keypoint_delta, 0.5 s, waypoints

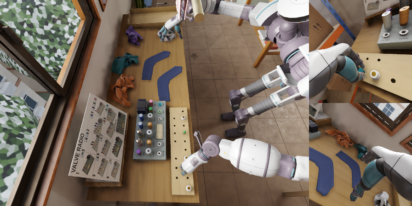R 66 815 1033, 0 100 0, -100 0 -4, 119, tips 21 -14 152, 30 130 154, 6 130 155. L 118 1024 169, 0 100 0, 77 0 64, 13, tips 22 -40 154, 34 -73 155, 9 -73 155. Base. Camera 1867, -6 86 51, 100 7 0

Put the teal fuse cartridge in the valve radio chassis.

R500500500 L500500500490500492510500508t501486497i500507499m499507498 B500500500
